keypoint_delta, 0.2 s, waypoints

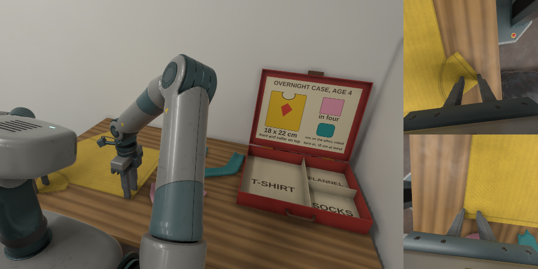R -218 636 714, 0 100 0, 28 0 96, 34. L -544 636 718, 0 100 0, -28 0 -96, 38. Base. Camera 651, 3 48 88, 100 -6 0

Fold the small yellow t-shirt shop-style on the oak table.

R501502502502500509497500490 L500501502502500508497500493 B500500500
